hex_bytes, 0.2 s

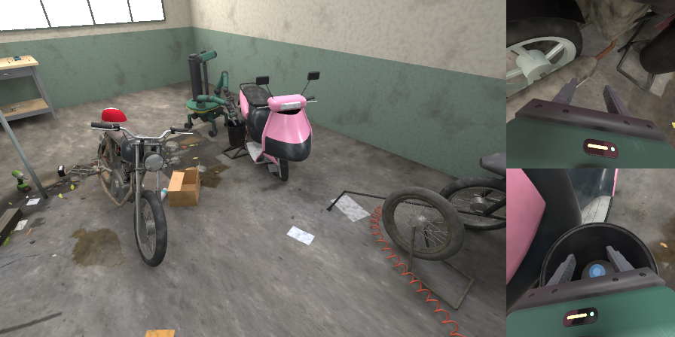R -177 1357 2994, 48 74 -47, -70 0 -72, 70. L -250 1355 3475, 40 88 -24, -50 0 -86, 61. Base. Camera 1786, 0 56 83, 100 -1 0

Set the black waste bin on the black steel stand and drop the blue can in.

8038027F78008008005CC800800800800800800731800800800
